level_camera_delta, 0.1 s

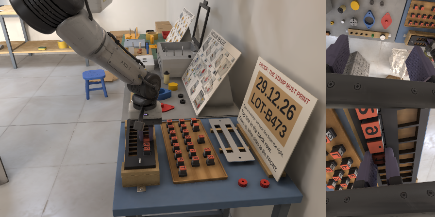R -55 464 688, 0 100 0, -100 0 -9, 17. L 135 64 1083, 0 100 0, 3 0 -100, 94. Base. Camera 546, 0 48 88, 100 0 0

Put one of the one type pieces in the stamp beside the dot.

R500501500500500500516 L500500500 B500500500
